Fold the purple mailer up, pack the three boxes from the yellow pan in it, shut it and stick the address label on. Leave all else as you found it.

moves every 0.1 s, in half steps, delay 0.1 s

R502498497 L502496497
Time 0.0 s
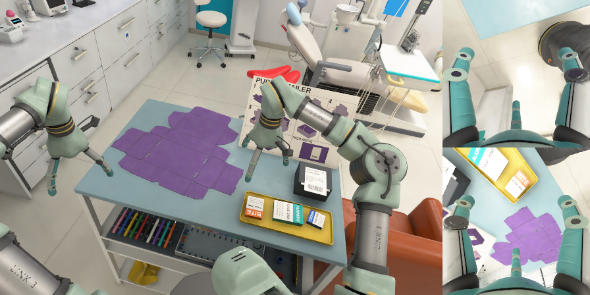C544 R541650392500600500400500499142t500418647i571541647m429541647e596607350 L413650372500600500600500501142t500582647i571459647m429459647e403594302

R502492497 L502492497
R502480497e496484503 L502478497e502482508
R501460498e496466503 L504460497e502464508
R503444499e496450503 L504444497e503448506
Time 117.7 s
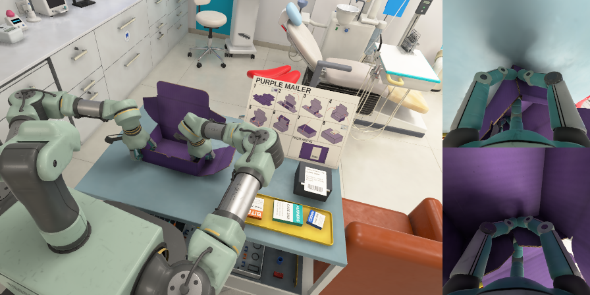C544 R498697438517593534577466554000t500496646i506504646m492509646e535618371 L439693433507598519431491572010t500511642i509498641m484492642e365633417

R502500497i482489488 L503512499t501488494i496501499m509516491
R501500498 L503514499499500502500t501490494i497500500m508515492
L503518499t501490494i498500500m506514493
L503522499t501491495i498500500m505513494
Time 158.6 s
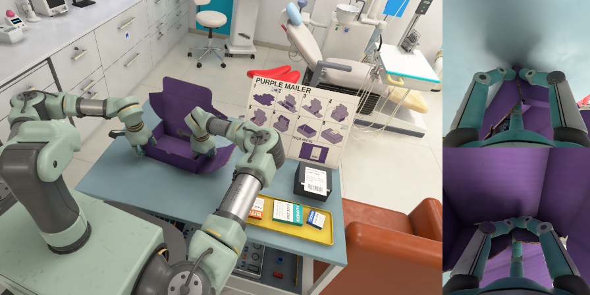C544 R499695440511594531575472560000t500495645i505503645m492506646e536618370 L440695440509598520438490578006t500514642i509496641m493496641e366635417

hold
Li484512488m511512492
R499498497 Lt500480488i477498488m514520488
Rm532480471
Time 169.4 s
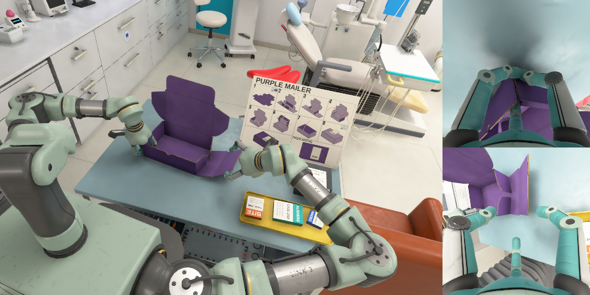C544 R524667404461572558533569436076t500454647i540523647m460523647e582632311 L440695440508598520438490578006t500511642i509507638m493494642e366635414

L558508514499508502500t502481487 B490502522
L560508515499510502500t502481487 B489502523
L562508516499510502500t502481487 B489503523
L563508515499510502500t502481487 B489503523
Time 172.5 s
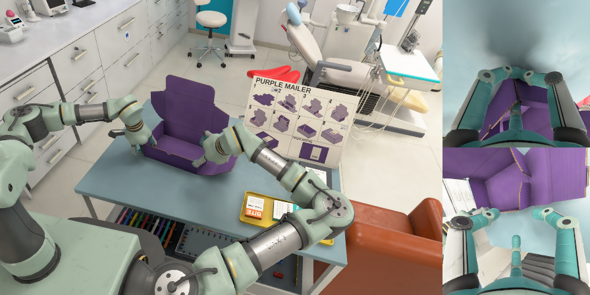C544 R499666413467580550520558421065t500459646i535520646m466520646e567627335 L440695440508598519438490578006t500511642i509507639m492494642e371635399

R493496526479538500500 Lt503480487
R493494526479540500500 Lt503480487
R493496526479540500500 Lt503481487
R493496526479538500500 Lt503481487
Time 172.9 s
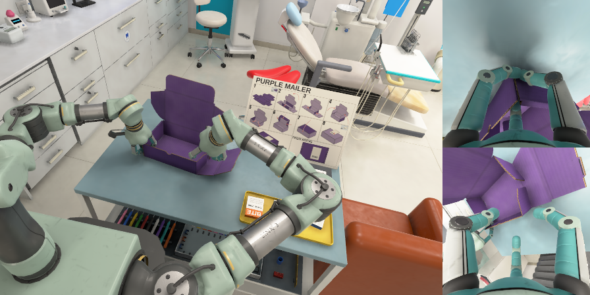C544 R498666417478586545499546411066t500459646i535521646m465521646e561623344 L440695440508598519438490578006t500511642i509507639m492494642e371635399

R493496526479538500500 Lt503481487m509525487
R493498526479538500500 Lt503481487
R493498526478538502500 Lt503480487
R493502526478538502500 Lt503481487
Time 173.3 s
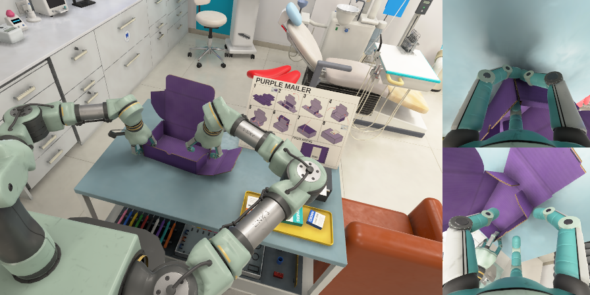C544 R497666422488592537477534409066t500459646i535521646m465521646e553620352 L440695440508598519438490578006t500511642i509507639m492494643e371635399

R493502526478540502500 Lt503481487
R493502526479540500500 Lt503481487
R494502527479538500500 Lt503481487
R494502527479538500500 Lt503481487
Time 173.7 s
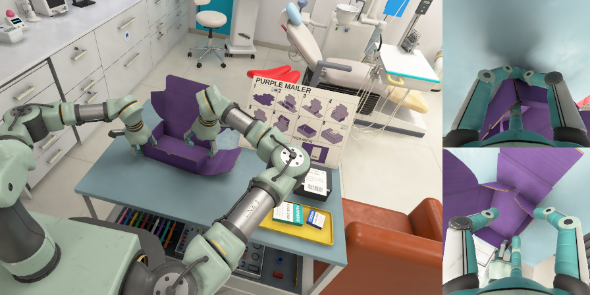C544 R497667427495596526454521414066t500459646i535521646m465521646e545617359 L440695440508598519438490578006t500511642i509507639m492494643e371635399

R494504527479538500500 Lt503481487
R493504526479538500500 Lt503481487
R494504527479538500500 Lt503481487
R494502527479538500500 Lt503481487
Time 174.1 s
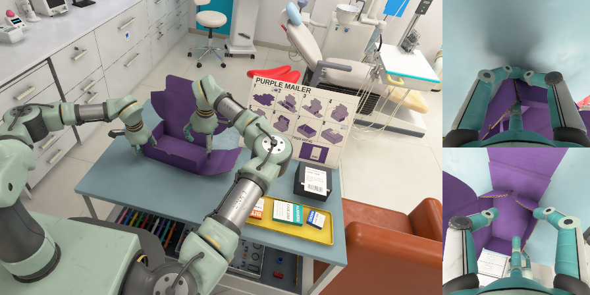C544 R496669432499599514434509425066t500459646i535521646m465521646e534616366 L440695440508598519438490578006t500511642i509507639m492494643e371635399

R495506525481536501500 Lt503481487
R495510522484530500500 Lt503481487
R499520518488522500500 Lt503481487
R501528514 Lt503481487
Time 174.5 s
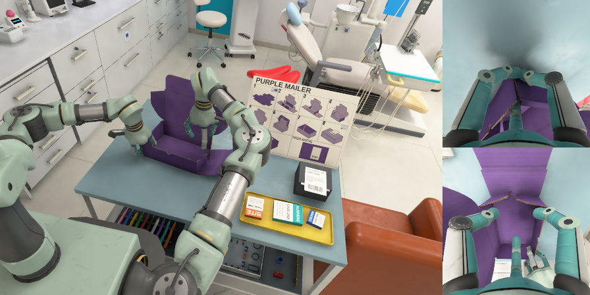C544 R495670436500600501420501440066t500459646i535521646m465521646e524616372 L440695440508598519438490578006t500511642i509507639m492494643e370635399

R504536509 Lt503481487
R505538507 Lt503481487
R503532506 Lt503481487
Lt503481487
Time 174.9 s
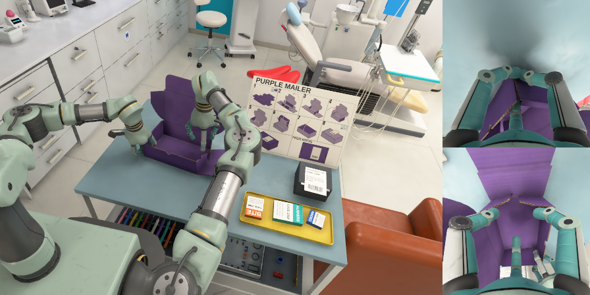C544 R496677439500600500418500443066t500459646i535521646m465521646e522621373 L440695440508598519438490578006t500511642i509507639m492494643e370635399

R500504500 Lt503481487
Lt503481487
Lt503481487
Lt503481487
Lt503481487
Lt503481487
R498498495 Lt503481487
Lt503481487
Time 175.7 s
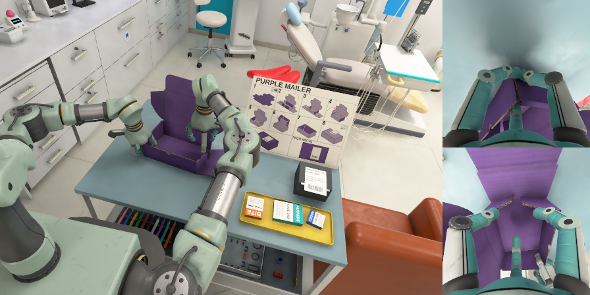C544 R496679439500600500418500443066t500459646i535521646m465521646e522621373 L440695440508598519438490578006t500511642i509507639m492494643e370635399

Lt503481487
Lt503481487
Lt503481487
Lt503481487
Lt503481487
R498502499500502500500 Lt503481487
R500506500500504500500 Lt503481487
R500510500500504500500 Lt503481487
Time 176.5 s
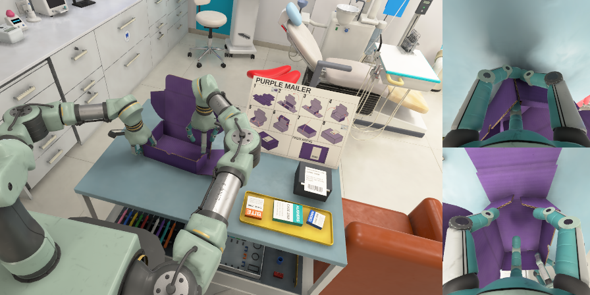C544 R496679439500600500418500443066t500459646i535521646m465521646e522622373 L440695440508598519438490578006t500511642i509507639m492494643e370635399

R501510498500504500500 Lt503481487
R500508496 Lt503481487
R498504495 Lt503481487
R499504493 Lt503481487
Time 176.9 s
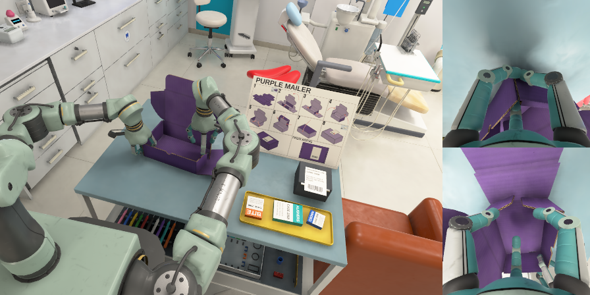C544 R496681440500600500416500445066t500459646i535521646m465521646e522623373 L440695440509598519438490578006t500511642i509507639m492494643e370635399

R498506492 Lt503481487
Lt503481487
Lt503481487
Rt500501501 Lt503481487
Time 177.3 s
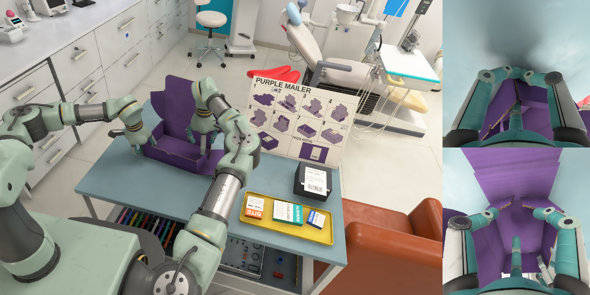C544 R496681439501600501417501445067t500458646i535521646m465521646e523623373 L440695440509598519438490578006t500511642i509507639m492494643e370635399

Rt500502501 Lt503481487
Lt503481487
Lt503481487
Rt500502500 Lt503481487
Lt503481487
R499506493 Lt503481487
R500508491t500502500 Lt503481487
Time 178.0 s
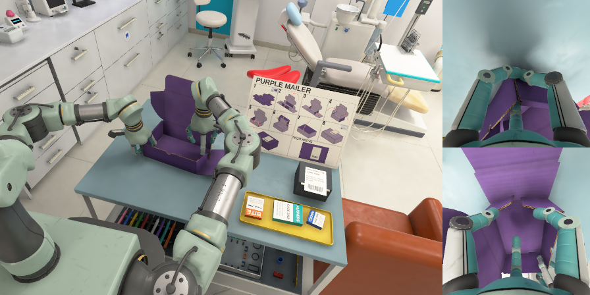C544 R496681439501600501417501445066t500459647i535521646m465521646e523623373 L440695440509598519438490578006t500511642i509507639m492494643e371635399

R499510490 Lt503481487
R499510490 Lt503481487
Lt503481487
Lt503481487
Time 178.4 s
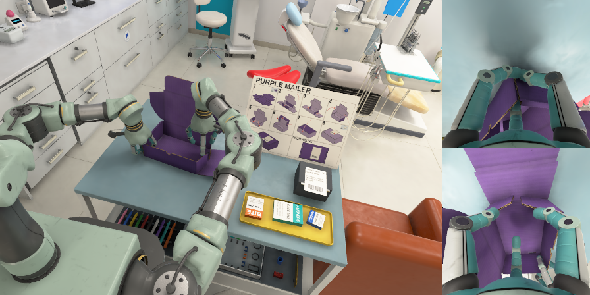C544 R496681439501600501417502445066t500459647i535521646m465521646e523623373 L440695440509598519438490578006t500511642i509507639m492494643e371635399

R499508493 Lt503481487
Lt503481487
Rt500502500 Lt503481487
Lt503481487
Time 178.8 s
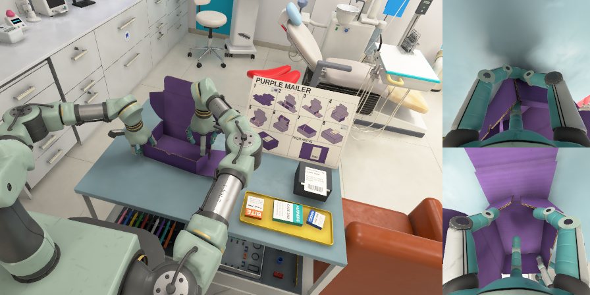C544 R496681439501600501417502445066t500459647i535521646m465521646e523623373 L440695440509598519438490578006t500511642i509507639m492494643e371635399

Lt503481487
Lt503481487
R499510493 Lt503481487
R500514491 Lt503481487
R500516491t500502500 Lt503481487
R500518491 Lt503481488
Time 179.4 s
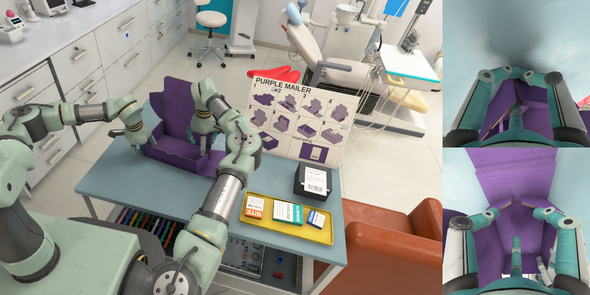C544 R496682439501600501417502445066t500460646i535521646m465521646e524623373 L440695440509598519438490578006t500511642i509507639m492494643e371635399

Lt503481488
Lt503481488
R498514495 Lt503481487
Rt500499501 Lt503481487
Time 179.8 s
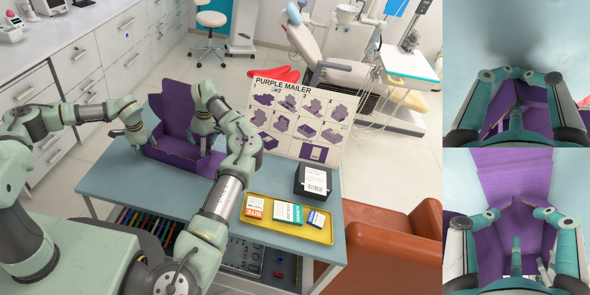C544 R496682438501600502416502445065t500461646i535521646m465521646e524623373 L440695440508598519438490578006t500511642i509507639m492494643e371635399

Lt503481487
Rt500498501 Lt503481487
Lt503481487
Rt500497501 Lt503481487
R500512496490500506500 Lt503481487
R500510496484498507500t500497502 Lt503481487
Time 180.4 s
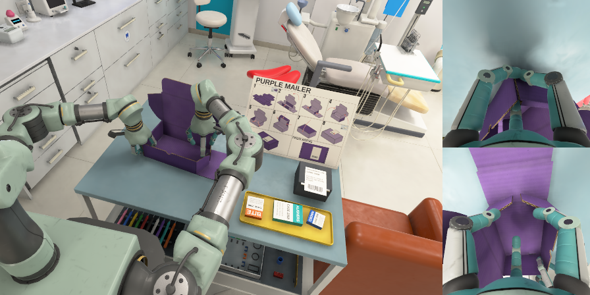C544 R496682438501600502416502445065t500461646i535521646m465521646e524623373 L440695440508598519438490578006t500511642i509507639m492494643e371635399

R503510495482490508500t500497502 Lt503481487
R502512492487482507500t500496502 Lt503481487
R503514490493478505500 Lt503481487
R501516489499480502500t500495502 Lt503481487
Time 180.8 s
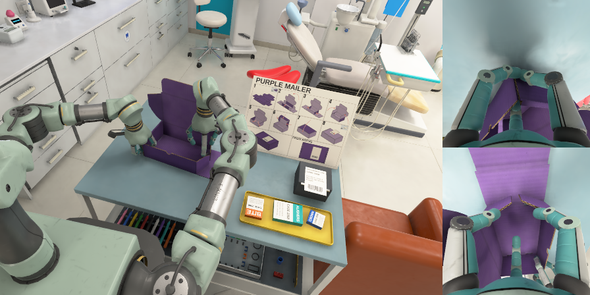C544 R496681438499600495420496440065t500461646i535521646m465521646e521623374 L440695440509598519438490578006t500511642i509507639m492494643e371635399

R501518489502486501500 Lt503481487
R500518491506494501500 Lt503481487
R499518493503498502500t500495501 Lt503481487
Rt500495501 Lt503481487
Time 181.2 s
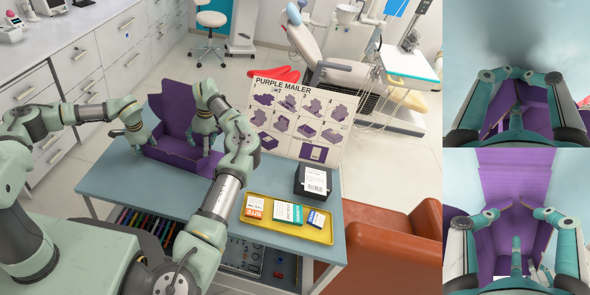C544 R497682437501600499424500434065t500460647i535520646m465521646e524623372 L440695440509598519438490578006t500511642i509507639m492494643e371635399

Rt500495501i501501502 Lt503481487
Lt503481487
Rt500495501i502502502 Lt503481487
Lt503481487
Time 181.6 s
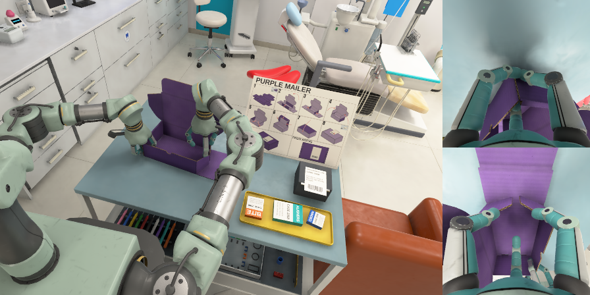C544 R497682437501600499425500434064t500459647i534518646m465521646e524623372 L440695440509598519438490578006t500511642i509507639m492494643e371635399

Ri503504502 Lt503481487
Lt503481487
R497516498i504505502 Lt503481487
R493516501 Lt503481487
R487516502i505505502 Lt503481487
R485516503i505506502 Lt503481487
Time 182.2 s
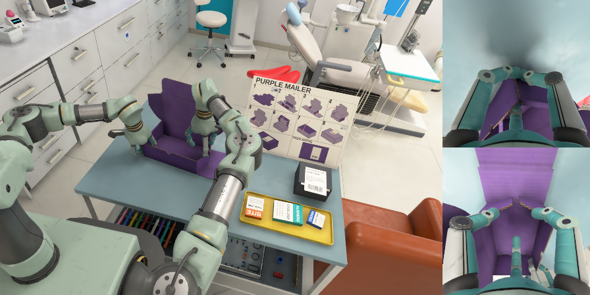C544 R496682437501600499424500435065t500459647i534518646m465521646e523622373 L440695440508598519438490578006t500511642i509507639m492494643e371635399

R485518503 Lt503481487
R486518501i504507501 Lt503481487
R486518501i504507501 Lt503481487
R488518500i504507501 Lt503481487
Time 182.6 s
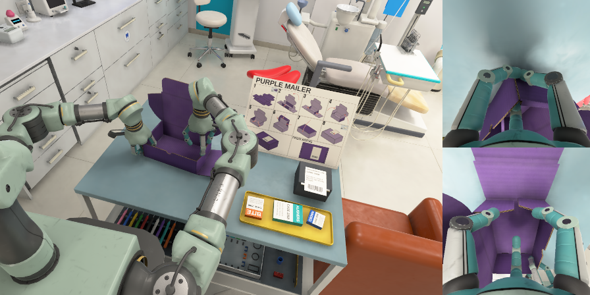C544 R493682439501600499425500434065t500459647i535519646m465521646e520623374 L440695440509598519438490578006t500511642i509507639m492494643e371635399

R491518500t500495500i505507501 Lt503481487
Lt503481487
Lt503481487
Rt500496501 Lt503481487
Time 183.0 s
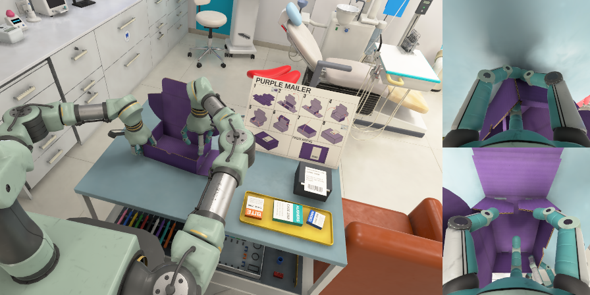C544 R492682439501600499425500434066t500458646i535521646m465521646e519623375 L440695440509598519438490578006t500511642i509507639m492494643e371635399

Rt500500501i499500501m502498500 Lt503481487
Rt500505500i493496499m507496499 Lt503481487
Rt500509499i488493498m512493498 Lt503481487
Ri492494498m508496498 Lt503481487
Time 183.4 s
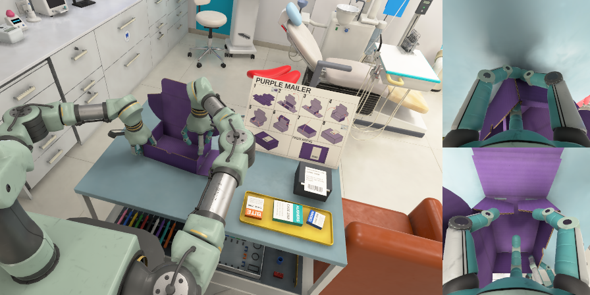C544 R493682439501600499425500434056t500461646i530518645m471517645e520623374 L440695440508598519438490578006t500511642i509507639m492494643e371635399

Rt500505500i498498500m501499500 Lt503481487
Rt500497501i510505502m490505502 Lt503481487
Rt500495502 Lt503481487
Rt500493502i507504501m493504501 Lt503481487m509525486
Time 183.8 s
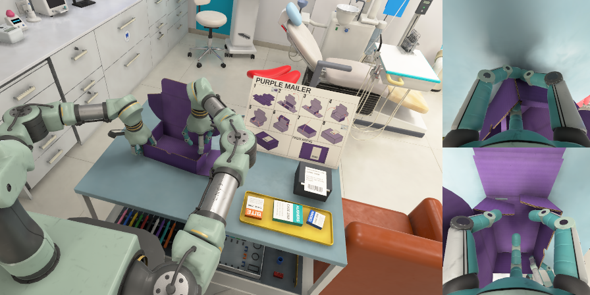C544 R492682439501600500425501434060t500462645i533519646m467519646e520623374 L440695440508598519438490578006t500511642i509507639m492494643e371635399

Lt503481487
Rt500494502 Lt503481487
Rt500493502 Lt503481487
Lt503481487
Rt500492502 Lt503481487
R502514497494500503500t500492503 Lt503481487
R504512497488500505500 Lt503481487
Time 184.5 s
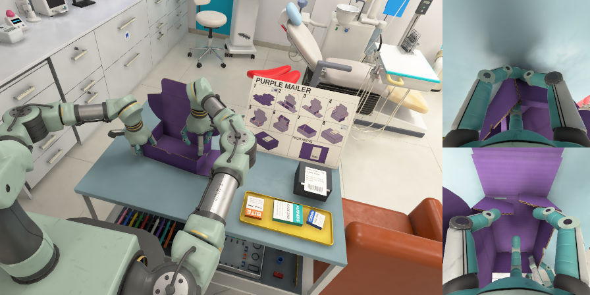C544 R492682439501600500425500434064t500461646i535520646m465520646e520623374 L440695440509598519438490578006t500511642i509507639m492494643e371635399

R504510497483500506500t500492503 Lt503481487
R506512497484500507500t500491502 Lt503481487
R510514494t500490502 Lt503481487
R514514492493500505500 Lt503481487
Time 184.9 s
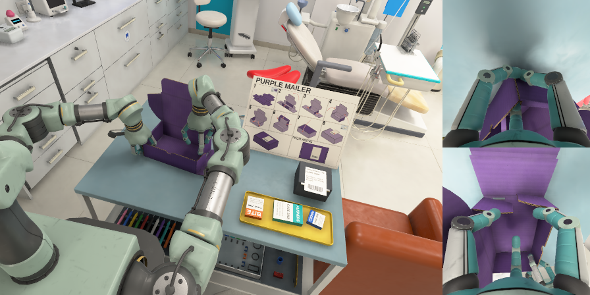C544 R492681439498600494425495435064t500461647i535520646m465520646e516623376 L440695440509598519438490578006t500511642i509507639m492494643e371635399

R515516490 Lt503481487
R514518492497500501500t500489502 Lt503481487
R509520491503498499500t500488502 Lt503481487
R507522492505498498500 Lt503481487
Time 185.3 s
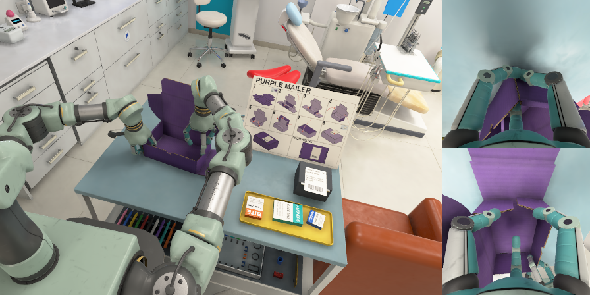C544 R494681438499600495424496435064t500461647i535520646m465520646e518622375 L440695440509598519438490578006t500511642i509507639m492494643e371635399

R504522493507500499500t500487501 Lt503481487
R503520495504500500500 Lt503481487
Lt503481487
Rt500489502i501501501 Lt503481487
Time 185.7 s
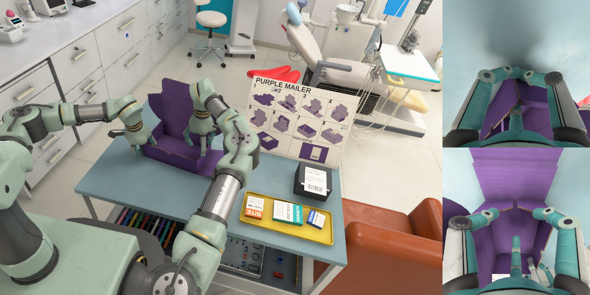C544 R494682437501600500425500434066t500458646i535520646m465520646e523623373 L440695440509598519438490578006t500511642i509507639m492494643e371635399

Lt503481487
Lt503481487
Lt503481487
Ri502501501 Lt503481487
Rt500490501 Lt502487493i487503492m507517492
Ri502502502 Lt500497499i496500499m502504499
Rt500491501 Lt500501500i501499500m499500500
Ri503502502 Lt500502500i501498500m498499500
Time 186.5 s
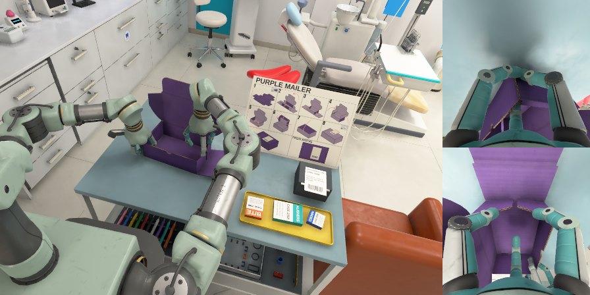C544 R495682437501600499424500434066t500457646i534520646m465520646e522623373 L439695440508598519438490578009t500513643i510507640m491493643e371635399

R501520498t500493501 Lt500503500i502498500m497499500
Lt500506500i505494501m493497500
Rt500494501i504502501 Lt500508502i509489504m489495502
Rt500495501 Lt500508503i509486506m487494503
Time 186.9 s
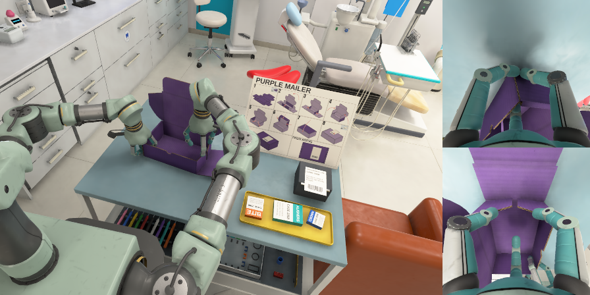C544 R495682438501600499424500435066t500457646i534520646m465520646e522622373 L439695440508598519438490578020t500519643i515502641m484489644e371635399

Rt500496502 Lt500507503i507487505m488495503
Ri505503502 Li504491503m490497502
Rt500496502 Lt500503501i503495502m494499502
Li502497501
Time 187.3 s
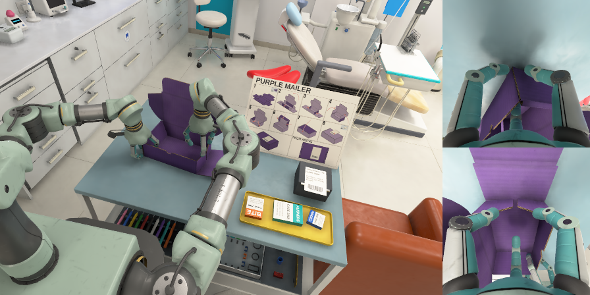C544 R494682438501600499424500435066t500459647i535520647m465520646e522622373 L439695440508598519438490578040t500526646i522488646m472484647e371635399

Rt500496501 Lm500502501
R500522496 Lm502502500
Lm503503499
Ri505503501 L503496499m504503499
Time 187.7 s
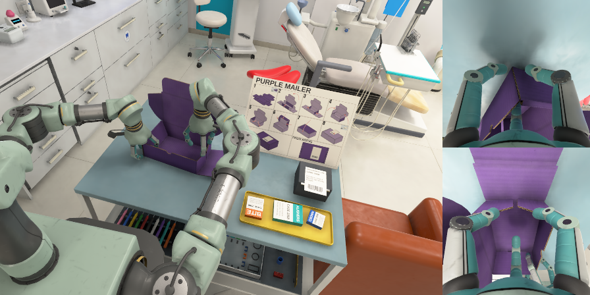C544 R494682438501600499424500434065t500459647i535520647m465520646e522622373 L439695440508598519438490578041t500526647i523487646m471484648e371635399

Rt500496501 L503492499502498501500m504503499
Ri506504501 L503488499m505503499
Rt500496501 L503488499502498501500m505503499
Ri506504502 L504490497500498500500
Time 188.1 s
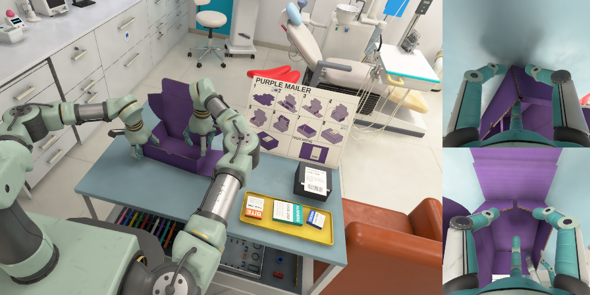C544 R494682438501600499424500434065t500459647i535520646m465520646e522622373 L440694440508598520437489577039t500526647i523487646m475486647e371634400

L504490497m504503499
L504488497502500501500
L504488500503504502500m503502498
Ri506505502 L505488503503508502500
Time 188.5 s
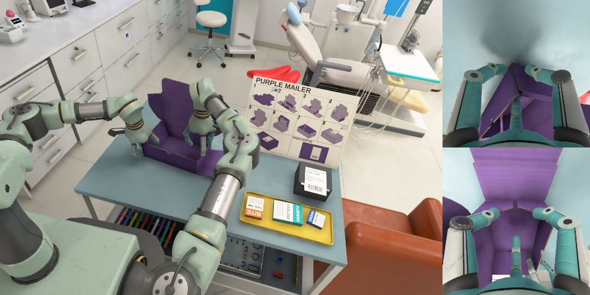C544 R494682438501600499424500434065t500459647i535520646m465520646e522622373 L440692440507597521438488577037t500526647i523487646m477487647e372633400

L507488504503512502500
L507488504503514502500
L505490503503514502500
Ri507505502 L503490504503518504500m500501500
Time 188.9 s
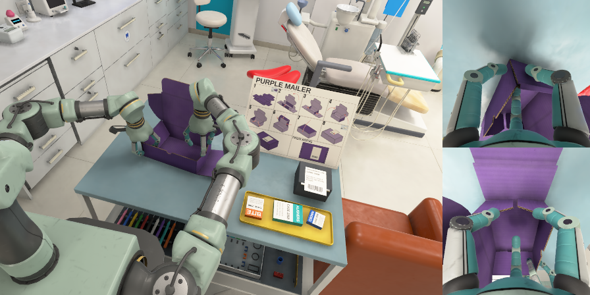C544 R494682438501600499425500434065t500459647i535520646m465520646e522622373 L442690441508597523444486582036t500527647i523487646m478487646e372631400

L501492503504522505500
L499492502508530507500m499501501
Ri507506502 L497492501510536508500
Rt500496500 L495492502510540508500m500500501
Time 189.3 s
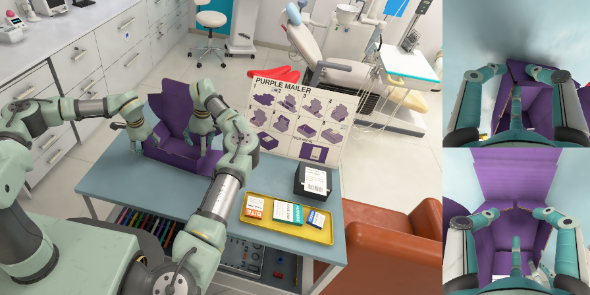C544 R494682438501600499425500434065t500459647i535520646m465520646e522622373 L441689441509596525460480589038t500527647i523487646m477487647e371630399

L493492501509540509500
L493494501509540509500
Ri507506503 L493494501510536508500m502500499
Rt500496501 L496496500507524504500
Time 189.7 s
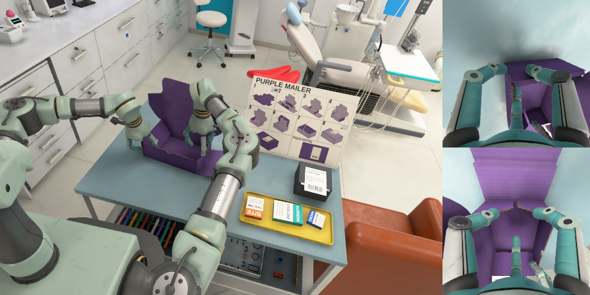C544 R495682438500600498425499434066t500459646i535520646m465520646e522622373 L440688442510595528484474595039t500527647i523487646m473488648e369628399

L499496497503512502500m505499498
Ri507506502 Lm506498498
hold
Rt500498501 L499498497m507497499
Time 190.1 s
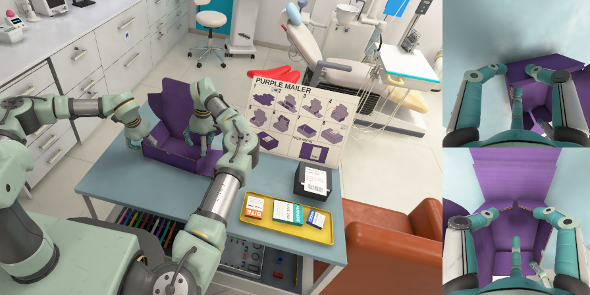C544 R495682438500600498425499434067t500459646i536520646m465520646e522622373 L440688442511595529489472595039t500527647i523487646m473489646e369627399

Lt500501500m507497499
Rt500498502 Lm508497499
Lm508497499
L502498501502502501500m508497499
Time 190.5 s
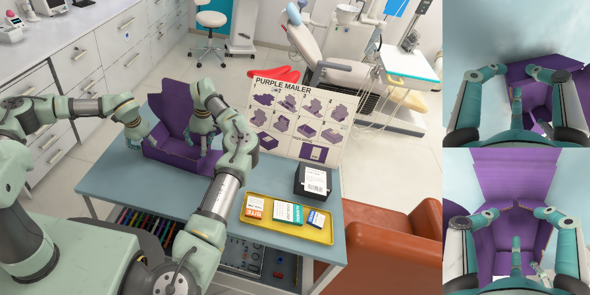C544 R495681438500600498425499434067t500459647i537521646m465520646e522622373 L440688442511595529489472595039t500527647i523487646m475487646e368627399

Ri504505502 L503498511504506500500
L507498520510508499500m507497499
L509498528513508498500
L512500532514506496500
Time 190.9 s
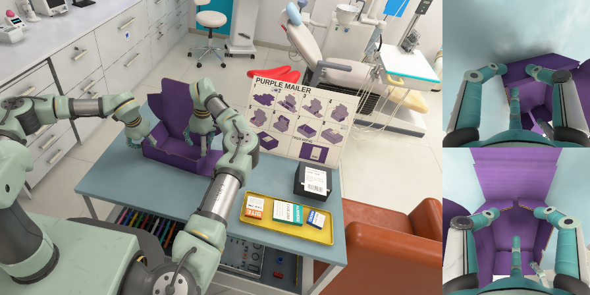C544 R494682438501600499425500434066t500459647i537520647m465520646e522622373 L441687445512594533492468594038t500527647i523487646m480482646e369628399

Ri504506502 L513502535516502495500m503501499
L511504529515500494500
Rt500497500i504506502
Ri503506502 L503500506m501503500
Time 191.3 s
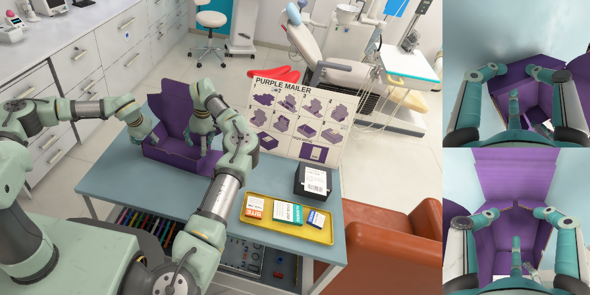C544 R495682438501600499425500434066t500460647i536520647m465520646e522622373 L443688451515590540492460591038t500527647i523487646m481482646e369630399

Lm500503500
Lm499504500
Lt500499500m498504500
Ri504507502 L503500502m498504500
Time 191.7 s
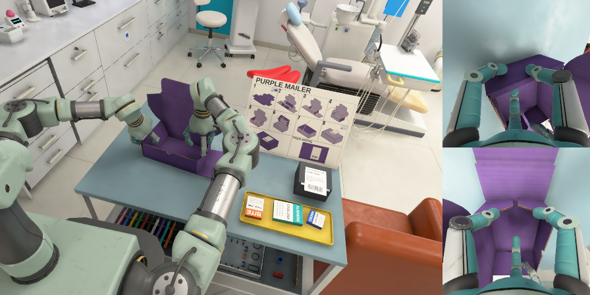C544 R495682438501600498425499434066t500459646i536520647m465520646e522622373 L443688451515590541492460591037t500527647i523487646m480485646e369630399

L505500507503500499500m497505500
L507500513505500498500
L506500515508500498500t500501500
Ri504508502 L506500515508500498500m499501500
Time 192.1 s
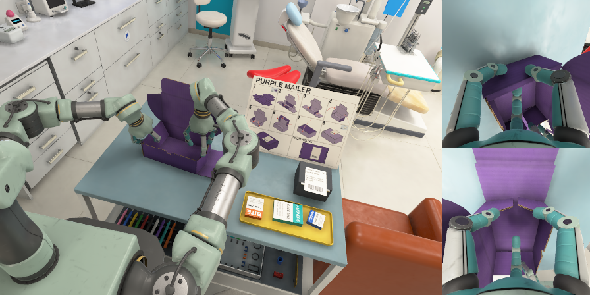C544 R495682438501600498425499434066t500459646i536520647m465520646e522622373 L443688453516589543491458590037t500526646i523487646m476489646e370631399

L507502513506500497500
L507502513506498497500t500501500
L508502514m501499500
R498518495 L510502519506498497500
